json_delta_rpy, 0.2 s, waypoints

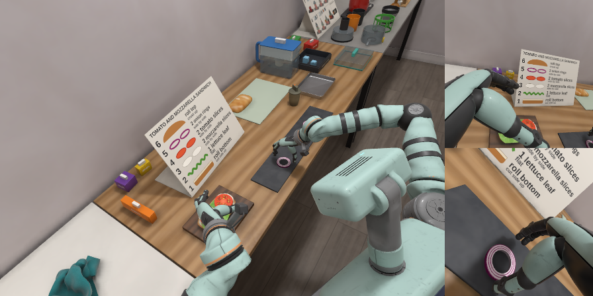R 643 -196 47, 1 1 -100, 94 35 1, 68, tips 13 -1 104, 20 79 105, 5 80 105. L 449 207 309, 40 -77 -49, -87 -49 6, 81, tips 13 10 103, 18 -89 104, 3 -89 105. Base. Camera 73 400 887, 63 -35 -69, -56 -82 -9

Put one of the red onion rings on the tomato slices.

{"right": {"position": {"x": -0.2, "y": 1.3, "z": -8.5}, "grip": 0.84, "thumb": {"thumb_x": 0.1, "thumb_y": 0.1, "thumb_z": 0.5}, "index": {"index_x": -0.1, "index_y": 0.2, "index_z": 0.6}, "middle": {"middle_x": 0.0, "middle_y": -0.5, "middle_z": -0.8}}, "left": {"position": {"x": 0.0, "y": -0.1, "z": 0.1}, "rotation": {"roll": 0.0, "pitch": 0.2, "yaw": 0.1}}, "base": {"forward": 0.4, "left": -1.0, "turn_left": 0.0}}
